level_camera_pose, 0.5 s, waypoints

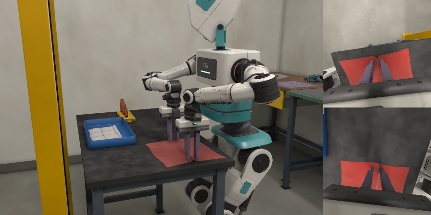R 52 500 1384, 0 100 0, 95 0 30, 24. L 119 500 1167, 0 100 0, -95 0 -30, 24. Base. Camera 1313, 0 24 97, 100 1 0
R513625596500600500595500530024 L530625542500600500405500470024 B500500500

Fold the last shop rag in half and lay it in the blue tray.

R513626596500600500595500530015 L530626542501600501405501470017
